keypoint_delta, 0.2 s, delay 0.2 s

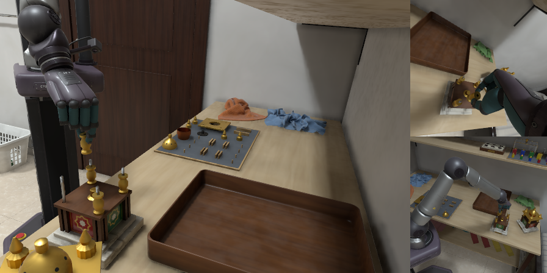R -232 241 569, 1 100 1, 76 0 -65, 7, tips 16 30 124, 16 60 126, 6 45 63, -10 43 56, -22 42 51. Camera 472, 3 37 93, 100 -8 0

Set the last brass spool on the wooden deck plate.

R472513440506501493494501502t502511497i502489497m500500500r500500500l501500501
